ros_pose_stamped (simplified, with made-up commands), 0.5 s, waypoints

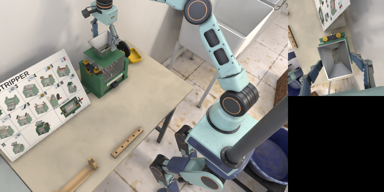R 642 109 1034, 0 0 -100, 100 0 0, 106. Base. Camera 38 681 1749, 31 -52 -80, -75 -64 13
pose: {position: {x: 0.6422, y: 0.1091, z: 1.0337}, orientation: {x: -0.706, y: -0.708, z: -0.002, w: 0.002}}
gripper: {position: 0.1063}
base: {forward: 0.0000, left: 0.0000, turn_left: 0.000}

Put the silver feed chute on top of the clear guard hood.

pose: {position: {x: 0.6353, y: 0.1079, z: 1.0827}, orientation: {x: -0.706, y: -0.709, z: -0.002, w: 0.001}}
base: {forward: 0.0002, left: 0.0000, turn_left: 0.000}
